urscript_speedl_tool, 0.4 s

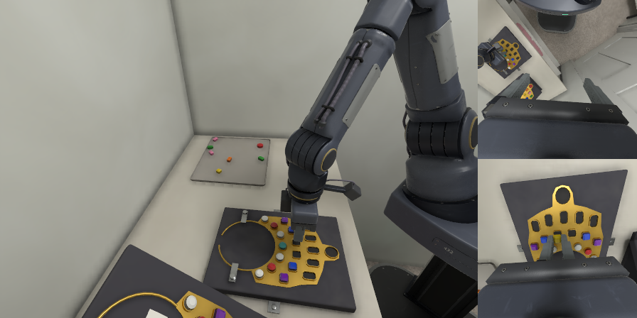R 115 457 355, 0 100 0, -17 0 -99, 15. L 361 52 107, 0 100 0, 64 0 -77, 110. Base. Camera 518, -3 57 82, 100 5 0

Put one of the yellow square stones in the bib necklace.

speedl(in_tool([-0.003, -0.001, 0.000, 0.00, 0.00, 0.00]), a=5) # right
rq_move(255) # right
speedl(in_tool([0.000, 0.000, 0.000, 0.00, 0.00, 0.00]), a=5) # left
rq_move(0) # left
set_base([0.000, 0.000, 0.000])
